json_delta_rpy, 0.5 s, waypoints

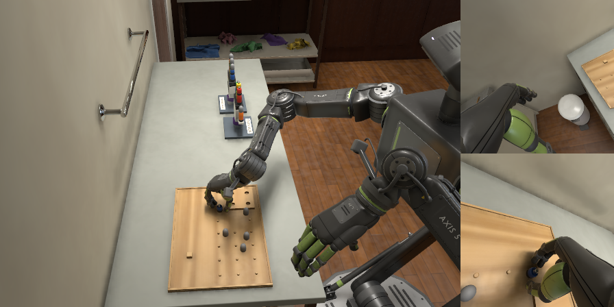R 544 -252 29, -1 -1 -100, 68 -73 0, 31, tips 15 24 124, 24 70 126, 7 70 125, -10 40 66, -21 39 59. L 456 224 335, 0 0 -100, -100 0 0, 96, tips 15 12 123, 21 -106 124, 4 -106 125, -13 -107 122, -28 -104 102. Base. Camera 758 646 949, -21 -76 -61, -96 28 -1

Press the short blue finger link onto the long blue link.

{"right": {"position": {"x": 0.6, "y": -0.4, "z": -2.2}, "grip": 0.21, "thumb": {"thumb_x": 0.0, "thumb_y": 6.0, "thumb_z": 0.0}, "index": {"index_x": -1.0, "index_y": -6.0, "index_z": 0.0}, "middle": {"middle_x": 0.0, "middle_y": -5.0, "middle_z": 0.0}, "ring": {"ring_x": 0.0, "ring_y": 0.2, "ring_z": 0.1}, "little": {"little_x": 0.4, "little_y": 0.6, "little_z": -0.7}}, "left": {"position": {"x": -0.2, "y": -0.2, "z": 0.1}, "rotation": {"roll": 0.1, "pitch": 0.0, "yaw": 0.0}}}
